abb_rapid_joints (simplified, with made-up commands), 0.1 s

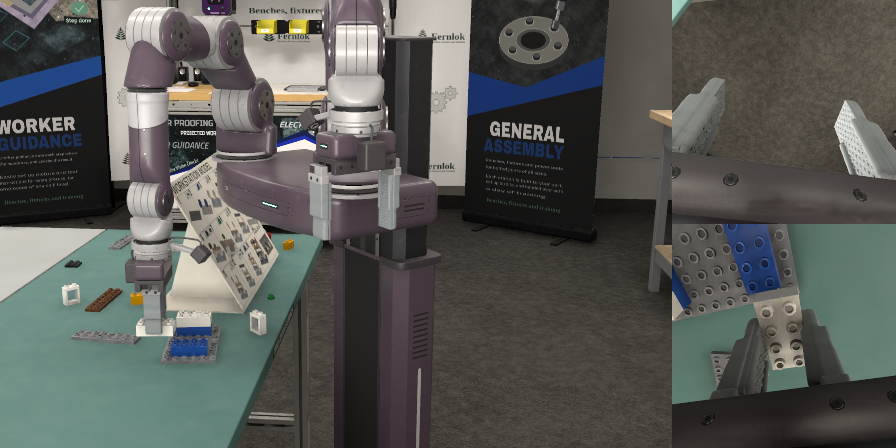R joints -31 39 32 106 -8 2 71, 328 -28 831, 1 0 -100, 54 84 1, 30. L joints 55 -9 29 115 0 45 33, 219 420 1088, 0 0 -100, -100 2 0, 94. Torso joints 761. Base. Camera 841 1290 1360, -54 -80 -25, -83 56 0
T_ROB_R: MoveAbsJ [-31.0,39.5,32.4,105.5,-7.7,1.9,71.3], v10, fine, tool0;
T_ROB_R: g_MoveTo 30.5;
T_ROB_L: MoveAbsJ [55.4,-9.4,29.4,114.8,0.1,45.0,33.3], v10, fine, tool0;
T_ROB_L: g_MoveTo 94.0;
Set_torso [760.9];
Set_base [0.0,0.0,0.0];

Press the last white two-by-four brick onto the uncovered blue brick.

T_ROB_R: MoveAbsJ [-37.9,42.7,27.7,113.9,1.0,-4.6,67.4], v400, fine, tool0;
T_ROB_R: g_MoveTo 20.7;
T_ROB_L: MoveAbsJ [55.5,-11.4,33.2,112.6,0.1,45.2,33.2], v200, fine, tool0;
Set_torso [763.7];
Set_base [-0.1,-0.1,0.0];
